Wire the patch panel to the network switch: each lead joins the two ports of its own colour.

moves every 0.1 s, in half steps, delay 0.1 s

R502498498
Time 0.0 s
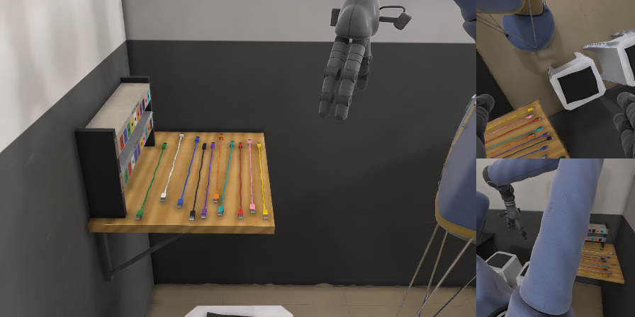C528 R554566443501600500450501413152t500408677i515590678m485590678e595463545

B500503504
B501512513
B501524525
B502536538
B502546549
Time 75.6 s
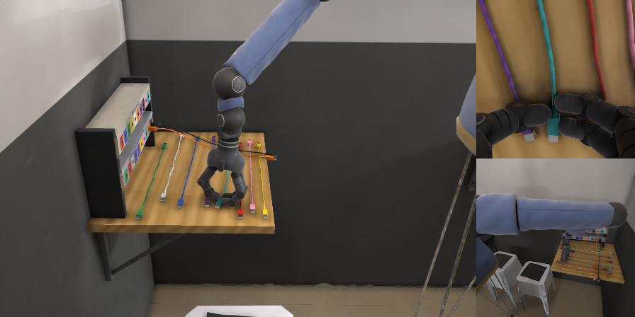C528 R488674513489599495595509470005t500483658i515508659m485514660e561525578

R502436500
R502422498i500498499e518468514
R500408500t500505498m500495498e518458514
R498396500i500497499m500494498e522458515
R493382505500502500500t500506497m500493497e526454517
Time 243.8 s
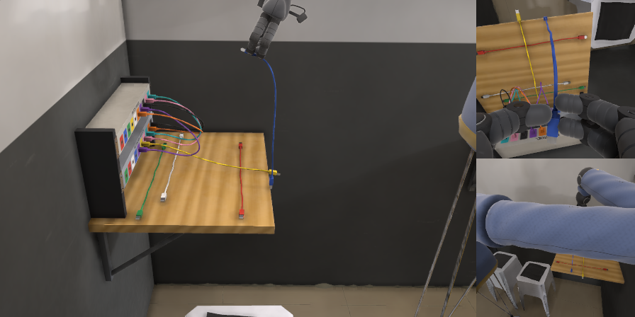C528 R507575539462592491485484402004t500484658i515508659m485514661e629506598

R385568496507490493500
R376568495509488493500
R372566493511488491500e349482472
R374564495511488491500e348486462
R376562495511488489500e347490452
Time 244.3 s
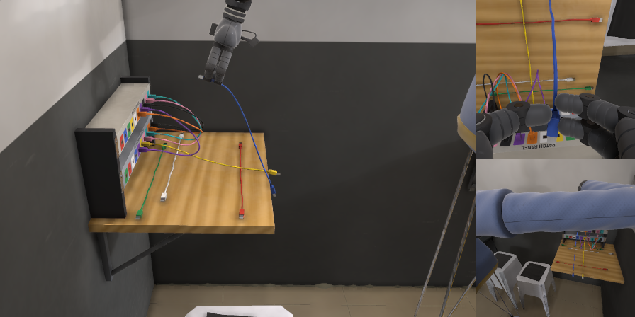C528 R475594538472596494494492401004t500484658i515508659m485514661e590501592

R383570496513488488500e348500442
R391574497512488486500e355508435
R403584496512488484500e358516425
R417590496512488484500e370514423
R429592497510488487500e381518420
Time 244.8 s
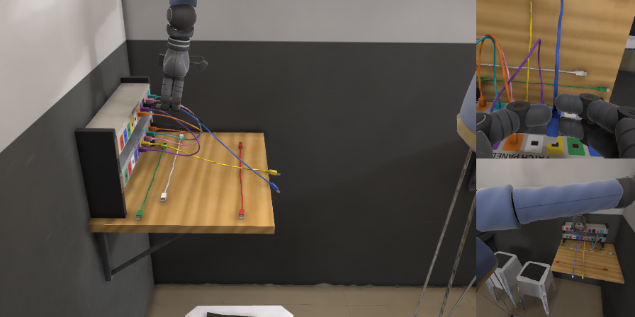C528 R446616537487599500505501400004t500484658i515508659m485513661e552503574

R447588496509490489500
R463586496507490493500
R475570497506490497500
R488558497504490500500
R496546499502492502500
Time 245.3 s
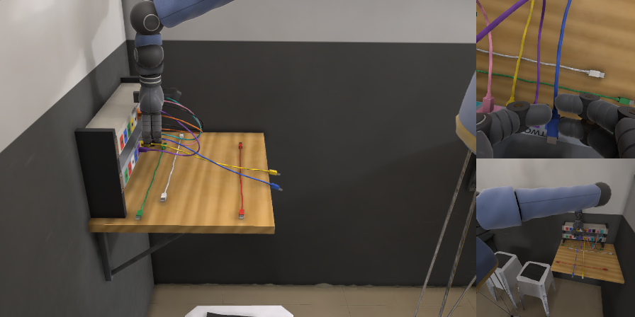C528 R434639537495600505515505401004t500484658i515508659m485514661e535511560

R500540496500494502500
R501532496500496500500
R500520496500496502500
R500510496
R504502498
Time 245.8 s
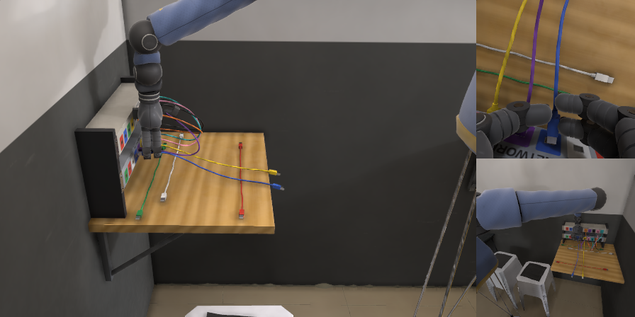C528 R433649537495600505520506402004t500484658i515508659m485514661e533515558

hold
hold
hold
hold
R498498498502502500500
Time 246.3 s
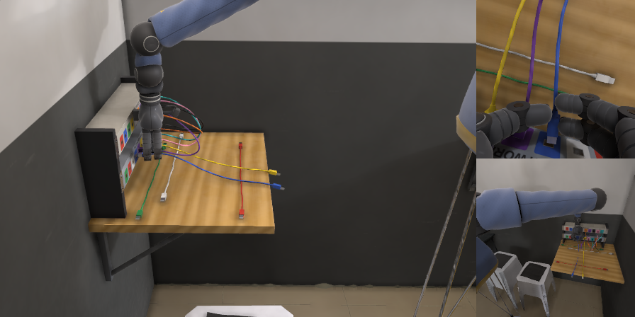C528 R434649537494600505520506402004t500484658i515508659m485514661e534515559

R496498499502504500500
R494498499500504500500
R494498499e486502486
R496498499500502500500
R498496498500504500500
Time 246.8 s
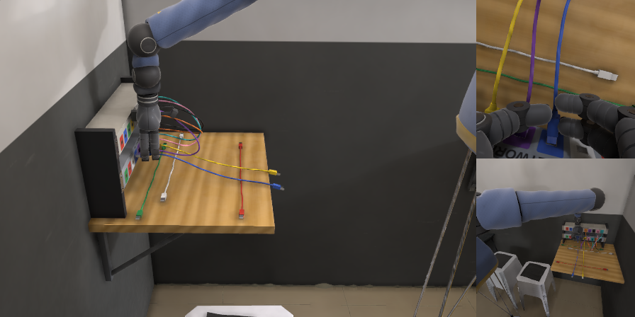C528 R432650537495600505517506402004t500484658i515508659m485514661e531515557

R500496496500510500500
R497496490500516500500
R495496489500518500500
R495496491502514500500
R495496493502508502500
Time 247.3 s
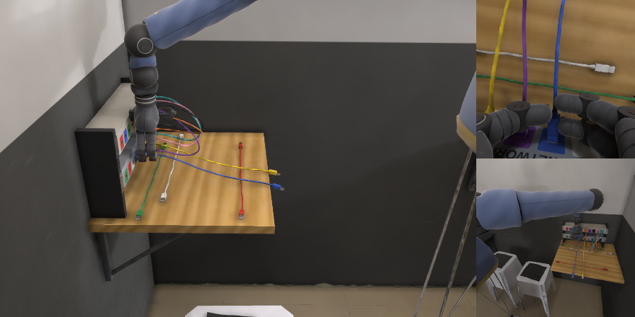C528 R431650536496600506506506400004t500484658i515508659m485514661e530516555

hold
hold
hold
hold
hold
R496494497t500509495i500495497m500490495
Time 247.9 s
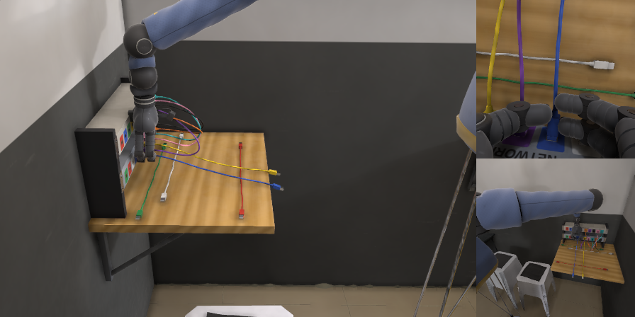C528 R430650535495600506504507400004t500484658i515508659m485514661e530517555

R490494497t500514492i500491495m500486493
R486496498499500504500t500518488i500487492m500483490
R479496496499500508500t500519488m500482490
R475496497499498508500
R469498496499500508500m500481490
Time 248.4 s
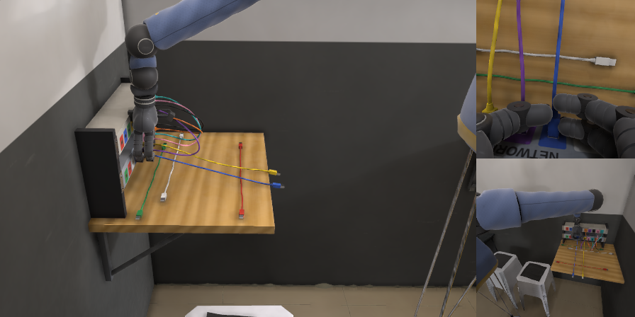C528 R429650536492599506503506400002t500485658i515506659m485514661e531517556

R471496493499504506500i500488492
R475496493500506504500t500519488
R481496494500502498500
R489494495499498494500
R495494495499498494500
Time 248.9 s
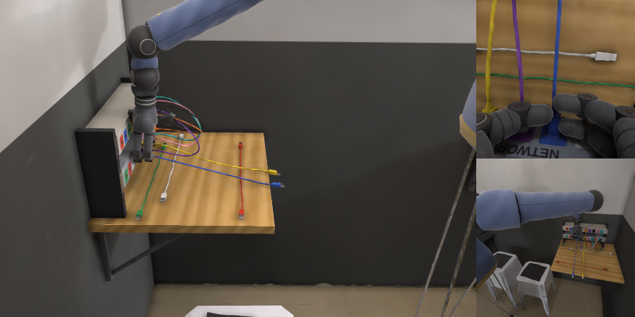C528 R428650536491599507500507400002t500485658i515506659m485514661e530518555

R499494494499500494500
R503492494499500494500
R503492494500498496500
hold
R501492496500498498500
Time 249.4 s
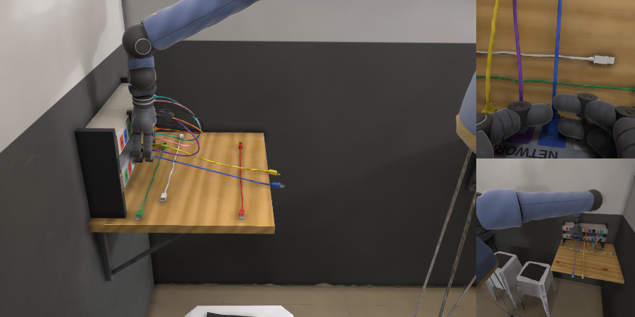C528 R429650535494600507500507400002t500485659i515506659m485514661e530518555

hold
R499494494
hold
hold
R500494496498496500500
hold
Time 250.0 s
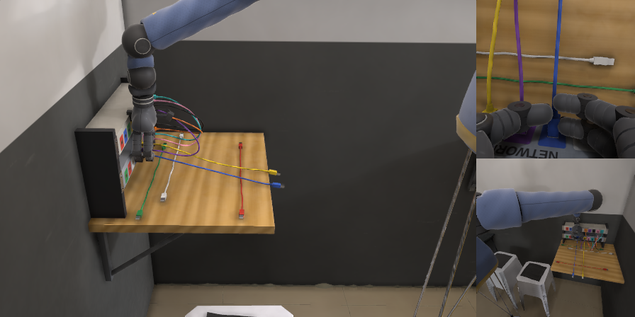C528 R429650535495600506501506400002t500485659i515506659m485514661e530517555

R494496497498496502500
R486496498499498504500
R475496497499498508500
R467498496499500510500
R469498496499504508500
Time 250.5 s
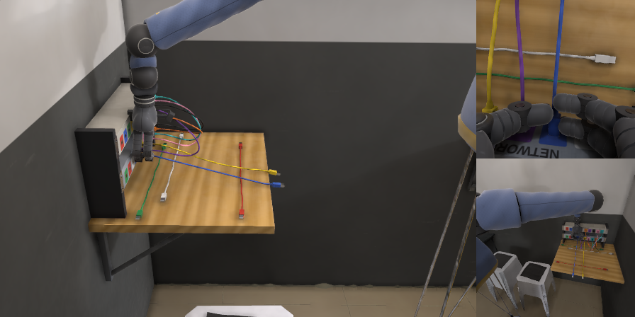C528 R428650536491599505502506400002t500485659i515506659m485514661e531518556

R473498495499506504500
R481496494498502498500
R491494495499498494500
R497494494499498492500e482494482
R501494494499500492500
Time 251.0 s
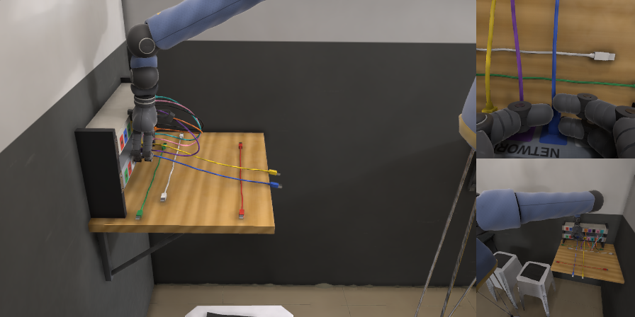C528 R428650535492600505500505400002t500485659i515506659m485514662e531518555

R503494494499500494500
R505494493500498496500
R505494493
hold
hold
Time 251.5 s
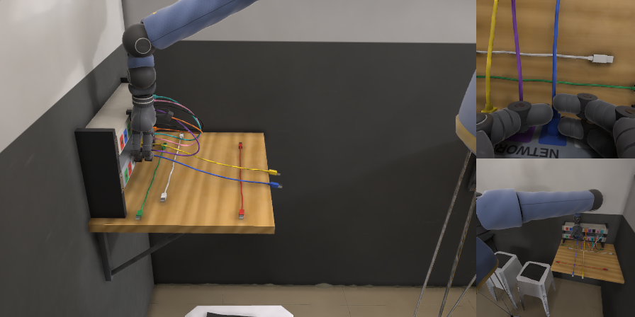C528 R429650535494600505500505400002t500485659i515506659m485514661e530517555

R499494494
R495494495i500488492m500480489
R495494495t500513491i500494495m500487492
Rt500501497i500506499m500499496
Rt500492501i500515501m500507499
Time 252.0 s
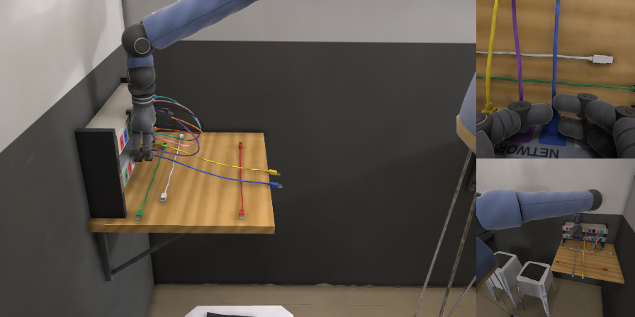C528 R429650535495600505500505400002t500485659i515507659m485514661e529517554

Rt500491501i500515501m500509499
Rt500491501m500509500
Rt500493500m500504500
Ri500501500
Rt500497500m500499500
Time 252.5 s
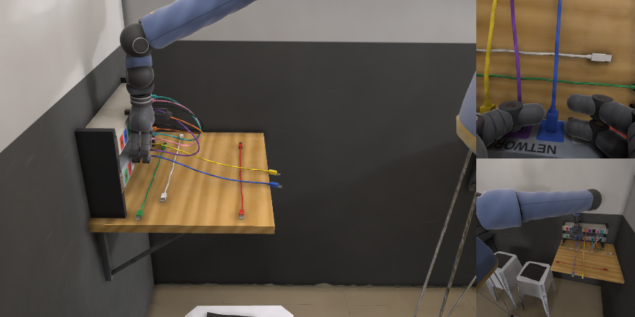C528 R428649535495600505500505400024t500475658i515522660m485523660e529517554

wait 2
Rt500499501
hold
R504494498t500500501
R510480499
R520460496500496498500t500501501
R541444487498486496500t500502500
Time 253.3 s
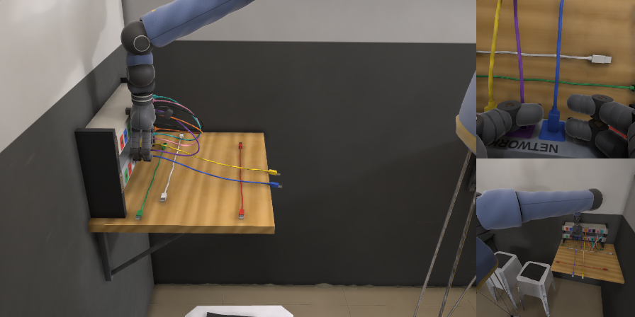C528 R429647535495600505500505400025t500475659i515522660m485522660e530516555

R562440476495474493500
R569462467495450493500
R564490460495426493500e514480514
R547514458497414492500
R531524460499412494500
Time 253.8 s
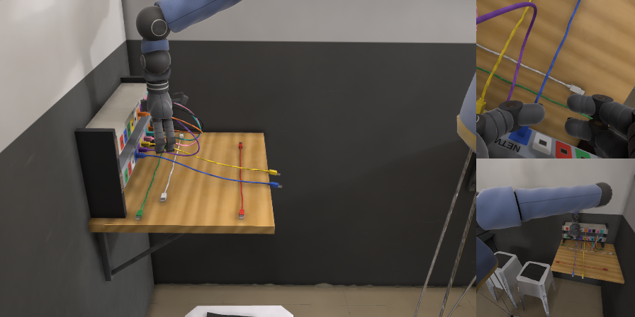C528 R445639527499600501551501414023t500476659i515522660m485522660e537508563

R520534465500412498500
R513538474500412502500e489504489
R502550484501412506500e488508487
R491560493501416510500e486520488
R484568498499434510500e486530486
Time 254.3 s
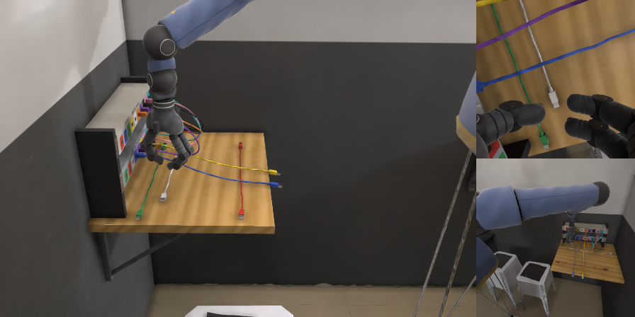C528 R446653521496600500597504478023t500477659i515522660m485522660e535509560

R482568502497454510500
R490562501499476506500
R496546500500490504500
R500524498
hold
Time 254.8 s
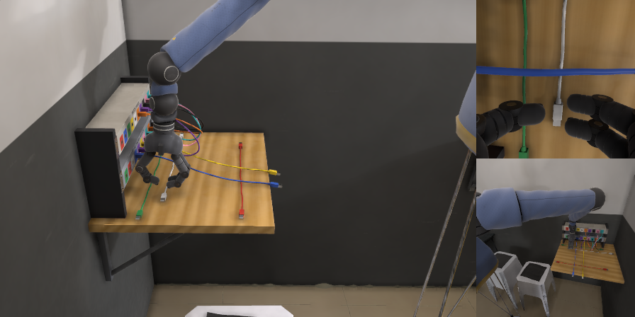C528 R443668522492600498600508500023t500477659i515522660m485522660e532516557

hold
hold
R502508498
R502518498
R501524496
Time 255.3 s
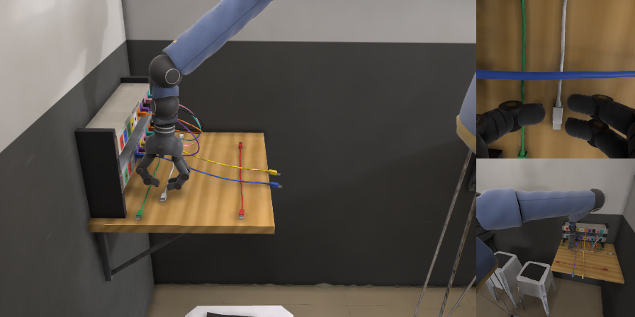C528 R443670522491600498600509500023t500477659i515522660m485522660e532517557

R502524498
R502522498
R502520498
R504512498
hold
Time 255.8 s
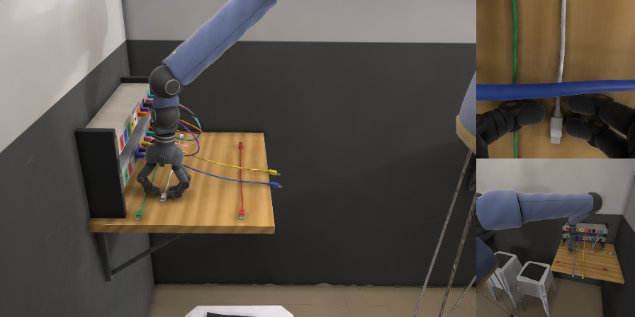C528 R443676521492600498600508500022t500477659i515521659m485521660e531521555

hold
Rt500504500i500497501m500497501
Rt500505500i500496501m500496501
Rm500496501
Rt500504500i500496501m500495500
Rt500503500i500496500m500495500
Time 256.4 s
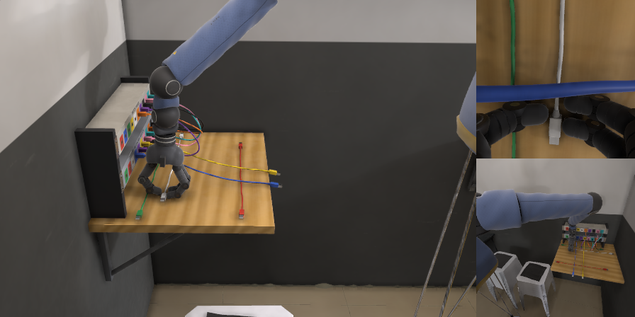C528 R443676521492600498600508500014t500481659i515518660m485518660e531521555

Rt500503500i500496500m500495500
Rt500499500i500496501m500500501
Ri500496501m500501500
Ri500496501
Ri500495500
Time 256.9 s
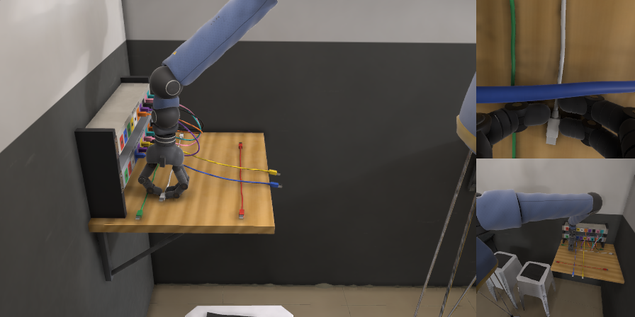C528 R443676521491600498600509500009t500482659i515512660m485515660e531521555

Ri500495500
Ri500495500
Ri500495500
Rt500501499i500499500
Rt500504498i500499499m500498499
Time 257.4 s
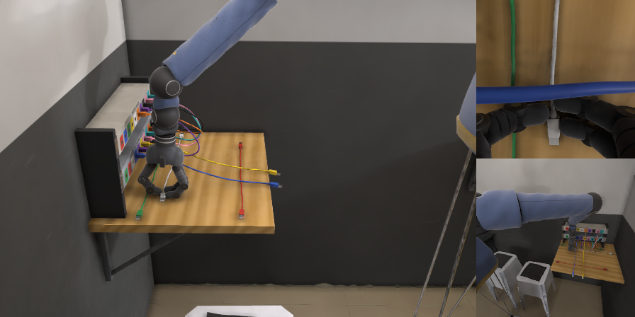C528 R443676521491600498600509500006t500481659i515505660m485515660e531521555

Rt500507497i500498498m500496499
Rt500508496i500496497m500495498
Rt500505498i500498499m500496499
Rt500502500i500499500m500498500
hold
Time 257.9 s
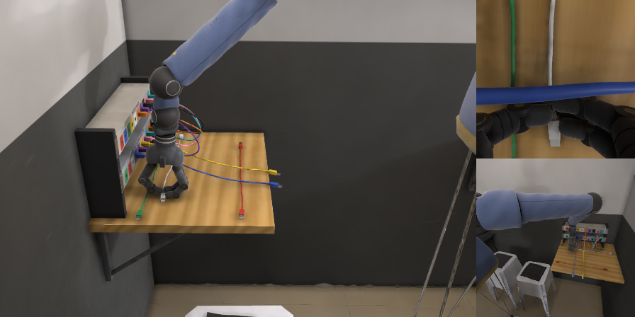C528 R443676521491600498600509500002t500485657i515505659m485515659e531521555

Rm500497500
R502494498
R501478496
R503458492t500503499i500498499
R506436481e505464507
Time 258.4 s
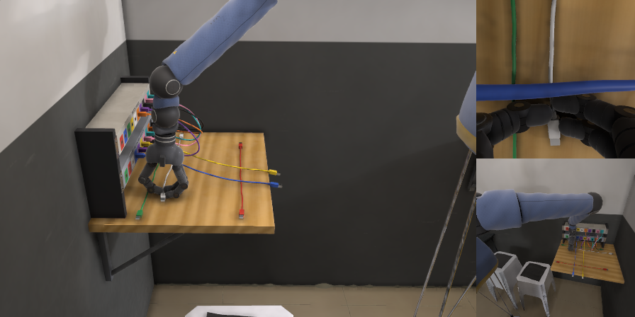C528 R443675521491600498600509500002t500485658i515505659m485515660e531521555

R506420469
R507404457i500498499m500496498
R508394453t500504498i500497499
R508378451498502500500t500505498m500495498
R506366449498506500500t500505497i500496498m500494497e509436509
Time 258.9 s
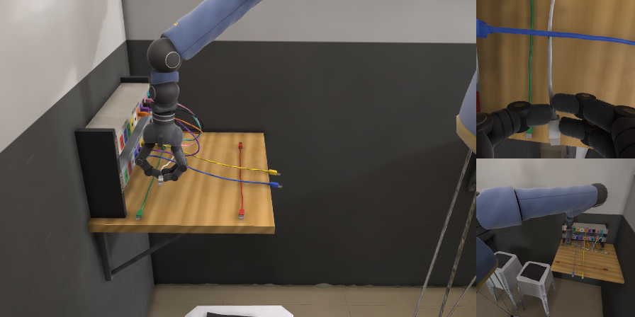C528 R445650512490600498600510500001t500485658i515504659m485515660e535505560

R502356449497510504500t500506497e511434507
R496352448495514511500t500507496i500495497m500493497e524440517
R490356455494518517500e538454528
R481352460491522521500e537458526
R476362469486526520500e537464524
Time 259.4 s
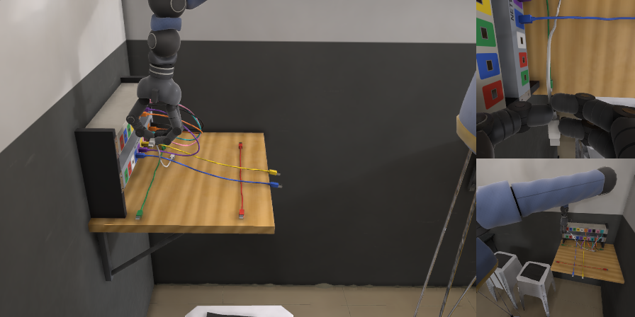C528 R443612500479598495597520487001t500486658i515504659m485514660e543490566

R469368478484528518500e533470520
R466382486484530514500e526480517
R469400494483532510500e517484510
R476420503483534506500e515488508
R485434510482538504500
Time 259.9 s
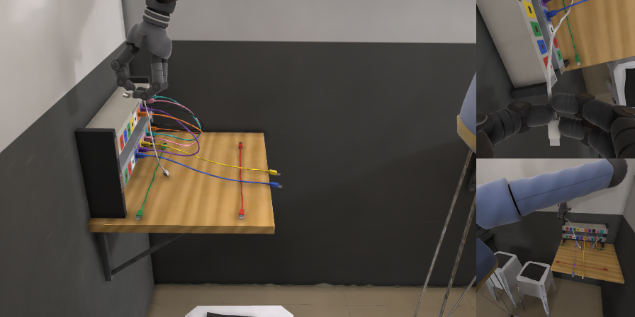C528 R434582496464593490586529458001t500486658i515504659m485514660e550483570

R498448514482540500500
R510458515482542498500
R528462513481544496500
R547464508481546496500
R567466504481546496500e546504529
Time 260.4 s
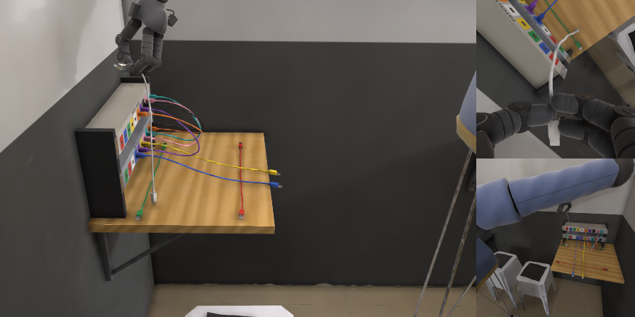C528 R437570500461591489563517424001t500486658i515504659m485514660e557483575

R583466500481546494500e554500532
R597472498481546494500e561508535
R606480497481546494500e567514536
R613486504481544494500e577518539
R617490516481542494500e590526541
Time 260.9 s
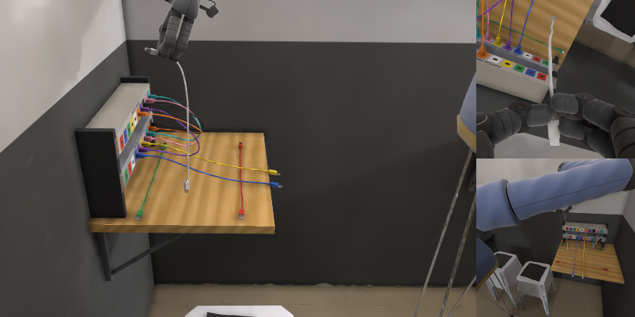C528 R458563501460591490529502404001t500486658i515504659m485514660e571484583

R619494530483540494500e600532542
R620498540483538492500e610540541
R616498544485536494500e616546538
R614500544487532494500e617548532
R607504535487528494500
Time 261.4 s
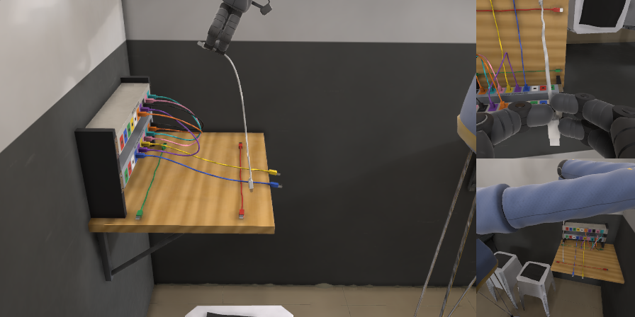C528 R491562511459591491489485402001t500486658i515504659m485514660e604494595

R598506524489524495500
R586510510491520495500
R570516495493516495500
R543524487498510496500
R512530484500504496500t500506497i500496498m500494497
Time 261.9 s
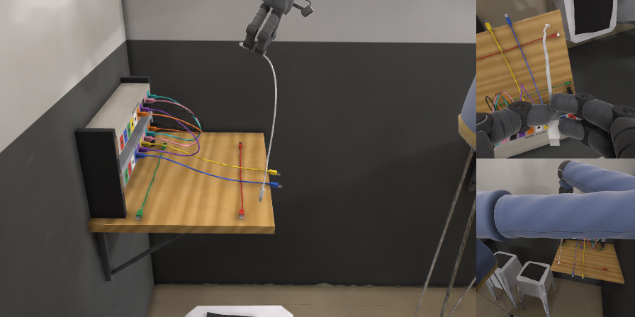C528 R514566515460591491470477408001t500486658i515504659m485514660e621503598

R478538487t500504498i500498499m500496498
R451546492502496498500t500503499
R427556499503492496500
R408560505505490495500t500504498m500495498e422482485
R390566509507490493500t500505497i500497498e401476480
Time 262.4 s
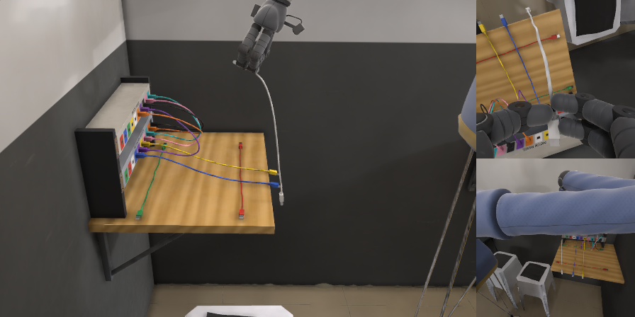C528 R502579514464593491471480406001t500485659i515504660m485514660e606499596

R377568513509490493500t500506497i500496498m500494498e386478472
R369572514509488491500m500494497e372486461
R365572517511486489500t500507496i500495497m500493496e365488452
R367572518510486487500e362494442
R375574519510488487500m500493497e367502436
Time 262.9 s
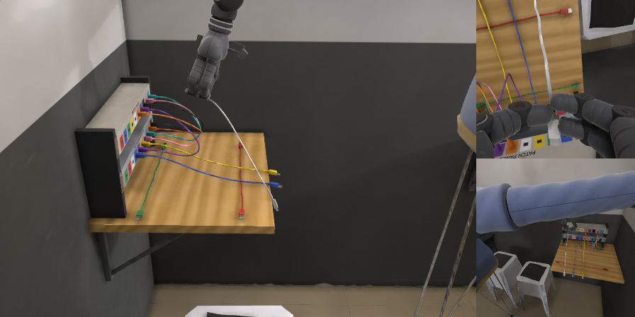C528 R468599518475597495480489403000t500486659i515503660m485514660e570494584

R390584520510488485500e370508427
R403590518512488484500
R419596516512488484500
R437596514510488487500
R453592514507488491500
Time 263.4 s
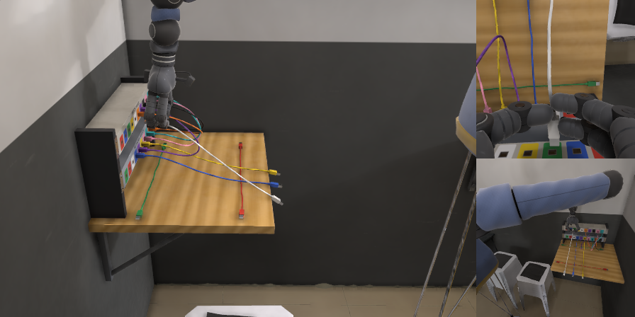C528 R441623523492600501490500400000t500486659i515503660m485514661e539499564

R467584512505490493500e439544447
R481568508504490498500e457536461
R492554503502492500500e475534475
R498544502500494502500e484532486
R500538500500494502500t500506497i500496498m500494497e488528487
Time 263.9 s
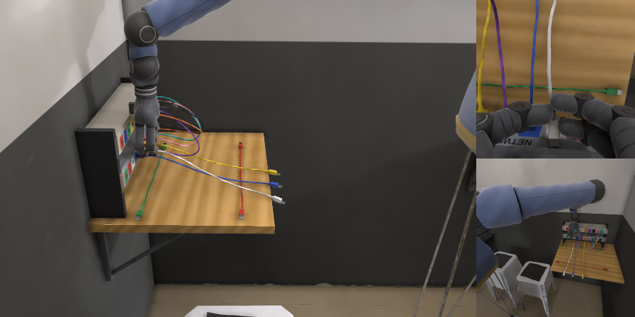C528 R435644526497600503499503400000t500486659i515503659m485514661e529508555

R500526498i500497498
R501518496t500504498i500498499m500496498
R501506496500498502500
hold
hold
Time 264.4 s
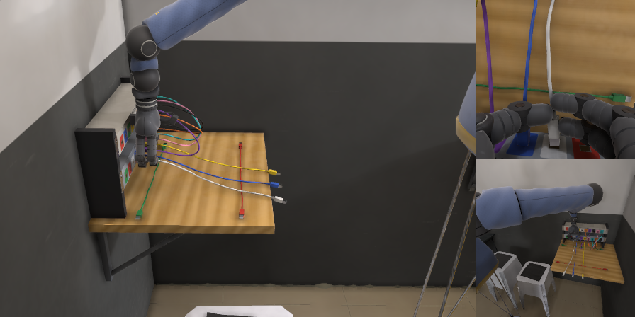C528 R434650526496600503502503400001t500486659i515503660m485514661e529510554

hold
hold
hold
R500498498502498500500
R496500499
